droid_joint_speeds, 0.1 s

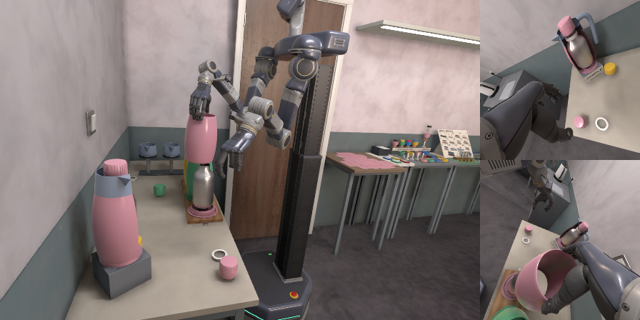R joints -38 40 19 95 15 -107 -40, 452 61 479, 0 0 -100, 36 93 0, 96, tips 16 -17 121, 21 111 122, 4 110 124, -13 105 122, -28 102 103. L joints -17 13 61 109 -3 -79 -15, 410 426 351, 0 0 -100, -84 -54 0, 64, tips 15 -7 124, 24 -86 125, 7 -86 125, -10 -40 66, -21 -39 60. Torso joints 830. Base. Camera 613 1206 635, -28 -92 -29, -96 27 8

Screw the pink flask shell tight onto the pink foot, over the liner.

[-0.06, -0.28, -0.03, -0.11, 0.08, 0.34, -0.13, 0.00, 0.000, 0.000, 0.000, 0.000, 0.000, 0.000, 0.000, 0.000, 0.000, 0.000, 0.000, 0.000, 0.000, 0.000, 0.000, -0.01, 0.00, 0.00, 0.00, -0.01, 0.00, 0.01, 0.33, 0.000, 0.000, 0.000, 0.000, 0.000, 0.000, 0.000, 0.000, 0.000, 0.000, 0.000, 0.000, 0.000, 0.000, 0.000, 0.000, 0.000, 0.000, 0.00]
